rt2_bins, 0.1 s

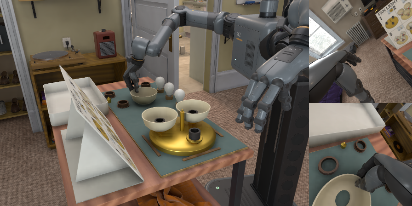R 582 -182 53, -22 23 -95, 66 -68 -32, 0, tips 16 36 124, 24 53 125, 6 53 125, -13 40 66. L 351 572 277, 0 0 -100, -94 -35 0, 96, tips 17 13 122, 29 -106 123, 6 -107 125, -18 -107 121. Camera 630 1012 518, -11 -90 -41, -99 13 -3

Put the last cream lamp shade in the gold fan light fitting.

0 128 128 128 128 128 128 255 129 135 125 128 125 126 128 125 126 128 128 127 128 128 128 128 128 128 0 128 128 128 128 128 128 128 128 128 128 128 128
